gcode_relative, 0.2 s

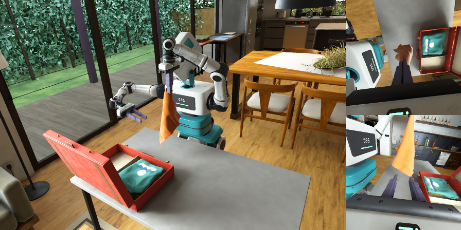R 365 -169 983, -3 97 -26, 100 3 0, 40. L 352 65 1213, 1 -8 -100, 100 2 1, 2. Base. Camera 1317 820 1672, -71 -55 -45, -58 81 -7

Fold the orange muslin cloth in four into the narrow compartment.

T2 G91 G1 X4.0 Y-0.5 Z0.8 A2.4 B-2.1 C-3.7 S3.0
